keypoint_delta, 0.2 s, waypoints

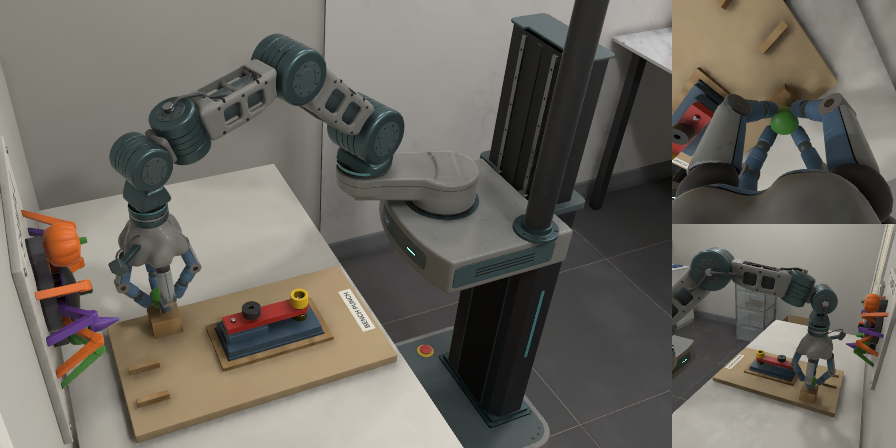R -266 845 911, 0 100 0, -44 0 90, 32, tips 0 -24 157, 25 0 157, 0 27 158, -26 0 157. Base. Camera 939, 2 60 80, 100 -3 0

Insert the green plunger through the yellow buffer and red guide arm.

R516475500493500514506500488t500513494i483500492m500481491r518500492
